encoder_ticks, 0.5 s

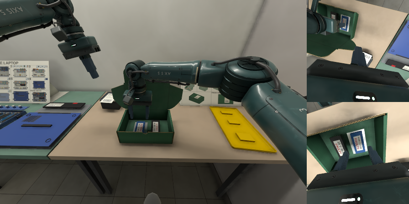R joints 108 0 -102 69 -69 85 -112, 483 61 101, 0 2 -100, 3 100 2, 59. L joints 127 36 -107 66 -54 101 -149, 518 229 281, 0 -21 -98, 2 98 -21, 0. Torso joints 258. Base. Camera 118 0 407, 84 -1 -54, -1 -100 0
3273,2051,891,2837,1267,3014,777,59,3494,2456,833,2794,1432,3202,349,0,258,0,0,2048

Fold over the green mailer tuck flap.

3271,2350,956,3131,1275,2897,785,58,3509,2263,844,2614,1458,3199,372,0,256,0,0,2048
